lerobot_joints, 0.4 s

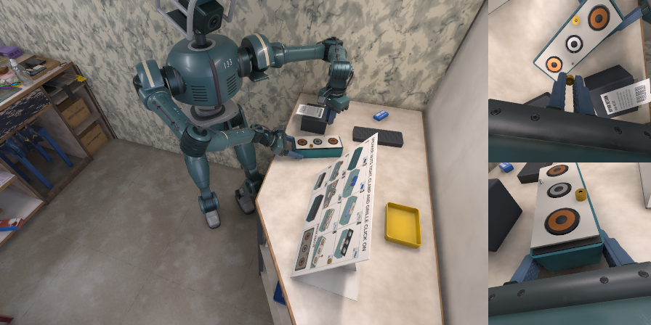R joints 80 -12 -121 96 -1 -42 -79, 329 268 18, 36 81 -47, 91 -41 0, 80. L joints 60 81 -48 120 92 -103 134, 355 373 155, 0 0 -100, -99 -13 0, 12. Torso joints 341. Base. Camera 987 -227 830, -63 23 -74, 40 91 -6
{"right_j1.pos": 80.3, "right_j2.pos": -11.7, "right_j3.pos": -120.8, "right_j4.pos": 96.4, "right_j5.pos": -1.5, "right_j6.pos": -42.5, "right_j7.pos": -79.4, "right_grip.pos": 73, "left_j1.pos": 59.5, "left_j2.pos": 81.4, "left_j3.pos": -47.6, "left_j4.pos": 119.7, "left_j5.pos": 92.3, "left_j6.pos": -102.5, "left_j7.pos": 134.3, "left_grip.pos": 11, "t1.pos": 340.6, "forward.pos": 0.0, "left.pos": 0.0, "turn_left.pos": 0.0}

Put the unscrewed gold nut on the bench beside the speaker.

{"right_j1.pos": 79.7, "right_j2.pos": -11.5, "right_j3.pos": -120.8, "right_j4.pos": 96.2, "right_j5.pos": -2.7, "right_j6.pos": -42.5, "right_j7.pos": -79.2, "right_grip.pos": 64, "left_j1.pos": 68.0, "left_j2.pos": 68.4, "left_j3.pos": -51.3, "left_j4.pos": 110.0, "left_j5.pos": 89.0, "left_j6.pos": -109.6, "left_j7.pos": 88.5, "left_grip.pos": 8, "t1.pos": 340.7, "forward.pos": 0.1, "left.pos": -0.1, "turn_left.pos": 0.0}
